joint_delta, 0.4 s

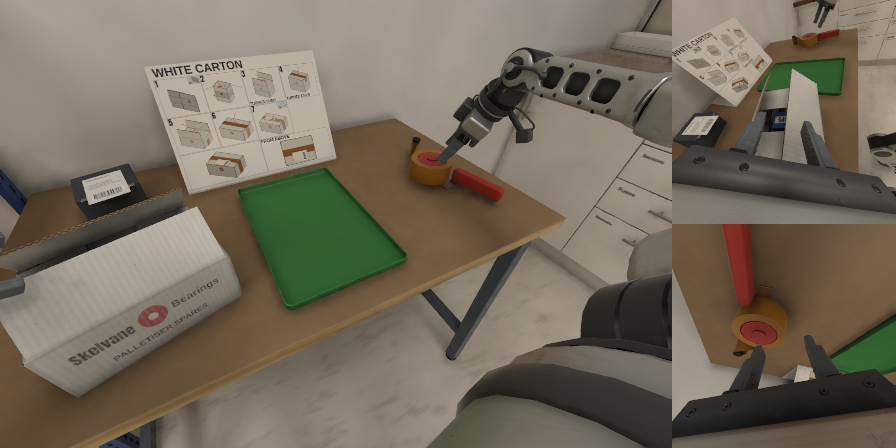R joints 118 84 -121 70 -75 61 135, 470 -603 121, 48 4 -88, -41 89 -18, 55. L joints 54 64 -49 111 115 -46 111, 469 136 199, 33 -85 -42, -89 -12 -45, 50. Torso joints 326. Base. Head -34 41. Camera 110 -47 427, 62 -42 -66, -56 -83 0

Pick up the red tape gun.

R473544508424551498537500
